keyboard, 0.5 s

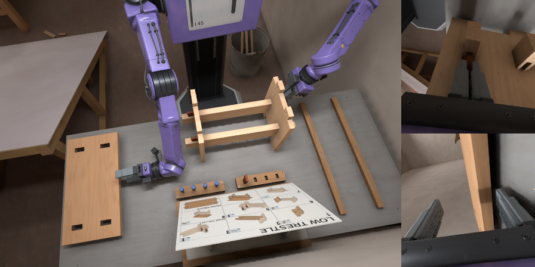R -342 964 224, -98 12 -16, 12 99 2, 88. L 290 852 514, -44 90 -6, 15 0 -99, 8. Base. Camera 1031, -4 92 39, 100 4 0

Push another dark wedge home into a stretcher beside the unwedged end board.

L> a1 f16 x8
